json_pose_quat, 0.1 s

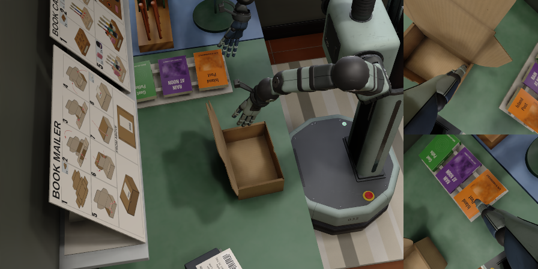R 440 -94 190, 16 88 -45, 25 -47 -85, 25, tips 47 87 63, 23 120 81, 3 128 86, -14 119 86. L 438 102 187, 13 -87 -48, -24 -50 83, 25, tips 46 -87 63, 22 -120 81, 3 -129 85, -15 -122 82. Base. Camera 622 1200 1653, -2 -56 -83, -99 13 -7
{"right": {"position": [0.440, -0.094, 0.190], "rotation": [0.508, -0.848, -0.066, -0.131], "gripper": 0.025, "thumb": [0.047, 0.087, 0.063], "index": [0.023, 0.120, 0.081], "middle": [0.003, 0.128, 0.086], "ring": [-0.014, 0.119, 0.086]}, "left": {"position": [0.438, 0.102, 0.187], "rotation": [0.496, 0.857, -0.070, 0.118], "gripper": 0.025, "thumb": [0.046, -0.087, 0.063], "index": [0.022, -0.120, 0.081], "middle": [0.003, -0.129, 0.085], "ring": [-0.015, -0.122, 0.082]}, "base": [0.000, 0.000, 0.000]}

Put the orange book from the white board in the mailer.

{"right": {"position": [0.439, -0.094, 0.179], "rotation": [0.508, -0.849, -0.066, -0.131], "ring": [-0.014, 0.121, 0.082]}, "left": {"position": [0.438, 0.103, 0.175], "rotation": [0.497, 0.857, -0.070, 0.117], "index": [0.022, -0.120, 0.082], "middle": [0.003, -0.128, 0.085]}}
